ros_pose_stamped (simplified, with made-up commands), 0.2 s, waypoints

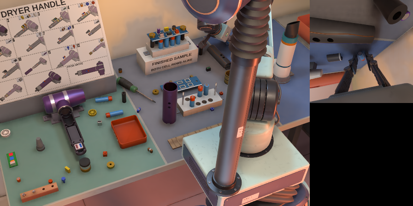R 686 -345 28, 34 -62 -71, 88 47 0, 29. Base. Camera -633 562 1125, 67 -29 -68, -39 -92 0
pose: {position: {x: 0.6864, y: -0.3451, z: 0.0282}, orientation: {x: 0.473, y: 0.793, z: -0.197, w: 0.330}}
gripper: {position: 0.0292}
base: {forward: 0.0000, left: 0.0000, turn_left: 0.000}

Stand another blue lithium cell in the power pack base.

pose: {position: {x: 0.6866, y: -0.3447, z: 0.0238}, orientation: {x: 0.473, y: 0.793, z: -0.196, w: 0.330}}
gripper: {position: 0.0308}
base: {forward: -0.0001, left: 0.0000, turn_left: 0.000}
